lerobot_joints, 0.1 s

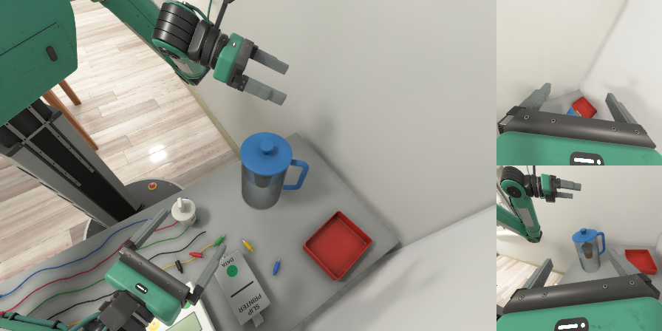R joints 13 21 -11 108 -85 76 -57, 518 -90 1092, 6 98 -20, 100 -8 -6, 110. L joints 18 23 -29 139 -18 -90 -128, 554 220 1196, 92 19 -34, 26 -95 19, 110. Torso joints 798. Base. Camera 655 -168 1507, -21 50 -84, 91 41 2
{"right_j1.pos": 12.9, "right_j2.pos": 21.5, "right_j3.pos": -11.3, "right_j4.pos": 107.7, "right_j5.pos": -84.8, "right_j6.pos": 75.6, "right_j7.pos": -57.0, "right_grip.pos": 100, "left_j1.pos": 18.4, "left_j2.pos": 23.2, "left_j3.pos": -28.5, "left_j4.pos": 138.8, "left_j5.pos": -18.1, "left_j6.pos": -90.5, "left_j7.pos": -128.1, "left_grip.pos": 100, "t1.pos": 797.7, "forward.pos": 0.0, "left.pos": 0.0, "turn_left.pos": 0.0}

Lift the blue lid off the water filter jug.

{"right_j1.pos": 15.2, "right_j2.pos": 20.1, "right_j3.pos": -13.1, "right_j4.pos": 104.5, "right_j5.pos": -84.4, "right_j6.pos": 76.5, "right_j7.pos": -58.7, "right_grip.pos": 100, "left_j1.pos": 18.9, "left_j2.pos": 23.1, "left_j3.pos": -28.4, "left_j4.pos": 138.2, "left_j5.pos": -14.8, "left_j6.pos": -92.1, "left_j7.pos": -129.3, "left_grip.pos": 64, "t1.pos": 797.7, "forward.pos": 0.0, "left.pos": 0.0, "turn_left.pos": 0.0}
